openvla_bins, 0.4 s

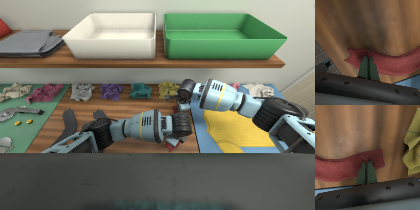R 137 31 665, 1 50 87, -20 -85 49, 3. L 85 182 556, -1 53 85, 60 -67 43, 3. Base. Head 0 54. Camera 1363, 0 -58 -81

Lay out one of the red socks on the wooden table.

127 129 129 127 128 128 5 127 129 129 128 128 128 5 128 128 128 128 128
